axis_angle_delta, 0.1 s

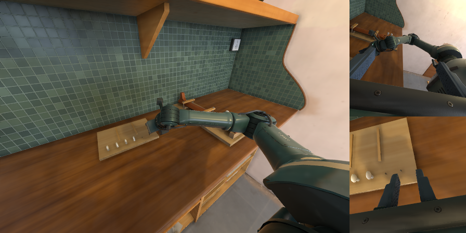R 559 -153 82, 71 7 -70, 11 -99 1, 30. L 347 164 381, 3 -99 -13, -98 -5 19, 110. Base. Head -26 32. Camera 110 -39 429, 76 -37 -53, -44 -90 0

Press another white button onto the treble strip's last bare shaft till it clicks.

right position: 1.2 5.1 -1.0; rotation: 0.34 -0.60 0.72 0.1
left position: 0.0 0.0 0.0
